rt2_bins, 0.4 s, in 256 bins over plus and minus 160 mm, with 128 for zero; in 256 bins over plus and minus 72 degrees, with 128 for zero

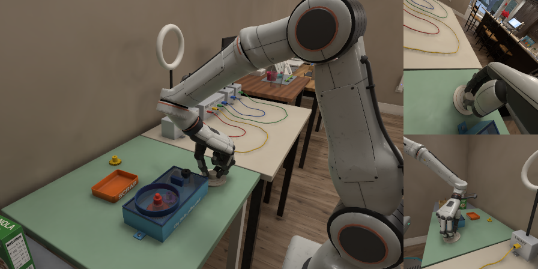R 475 -217 29, 2 -2 -100, -71 -70 0, 18, tips 21 44 176, 34 83 177, 9 85 178, -14 61 80, -31 59 73. Camera 167 475 527, 41 -80 -43, -88 -47 4

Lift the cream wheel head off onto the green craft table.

0 128 128 128 128 128 128 215 127 111 133 130 137 130 129 138 132 128 128 128 128 128 128
